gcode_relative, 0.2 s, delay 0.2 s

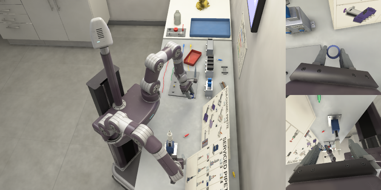R 418 -54 226, -48 58 -66, -77 -64 -1, 94. L 182 491 98, 41 7 -91, 16 -99 0, 42. Base. Camera 866 -647 1707, -47 44 -76, 76 64 -10

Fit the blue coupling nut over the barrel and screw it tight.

T1 G91 G1 X0.3 Y-0.1 Z-0.1
T2 G91 G1 X15.1 Y-32.2 Z16.3 A0.4 B-0.2 C-8.1 S32.1
